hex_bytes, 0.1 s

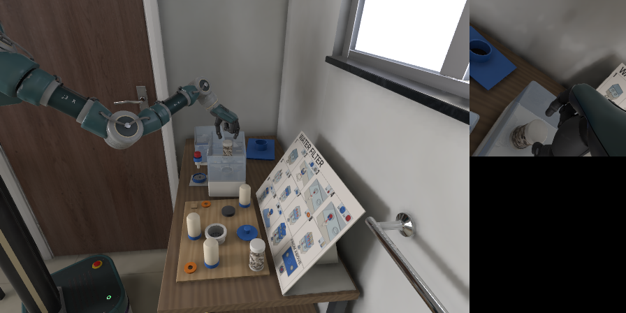R -27 444 969, -1 100 0, 100 1 0, 28, tips 15 17 124, 15 76 125, 6 44 66, -10 41 58, -22 41 53. Base. Camera 628, 0 49 87, 100 0 0

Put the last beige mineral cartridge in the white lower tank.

72B823797800800800A6F8007E380080081E8008007F781180080080080A7FF81E800800800
